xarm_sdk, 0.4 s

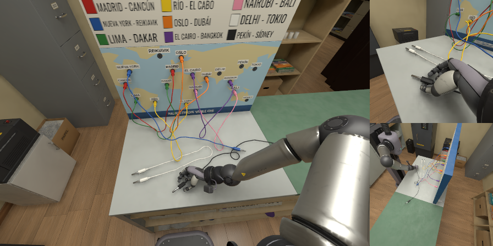R 324 -19 16, -32 61 -72, 89 46 0, 15, tips 13 20 105, 13 59 105, 5 37 59, -9 34 55. Base. Head -6 49. Camera 129 -10 609, 66 -6 -75, -10 -99 0
arm.set_servo_cartesian([324.1, -19.1, 15.7, -179.7, -43.7, 117.5])
arm.set_gripper_position(162)
arm.move_thumb(12.5, 19.8, 104.6)
arm.move_index(12.9, 58.9, 105.5)
arm.move_middle(5.2, 36.6, 59.0)
arm.move_ring(-8.7, 33.9, 55.1)
base.move(0.0, 0.0, 0.0)
head.move(-5.7, 48.7)

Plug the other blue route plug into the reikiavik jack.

arm.set_servo_cartesian([327.5, -26.7, 46.3, -179.7, -43.7, 117.5])
arm.set_gripper_position(159)
arm.move_thumb(12.2, 19.5, 104.6)
arm.move_index(13.2, 58.0, 105.4)
arm.move_middle(5.2, 36.4, 62.3)
arm.move_ring(-8.8, 34.0, 54.6)
